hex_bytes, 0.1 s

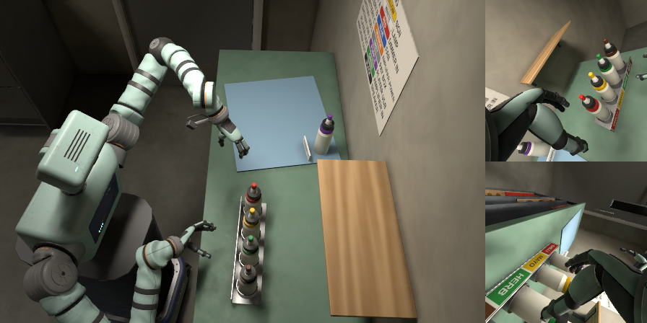R -99 1161 470, 85 53 -6, 7 0 100, 77, tips 13 -5 105, 18 84 105, 3 84 106. L -29 996 710, 0 100 0, -85 0 52, 62, tips 13 -2 105, 20 -77 106, 6 -77 106. Base. Camera 1306, 0 83 55, 100 0 0

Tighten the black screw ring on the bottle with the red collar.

done
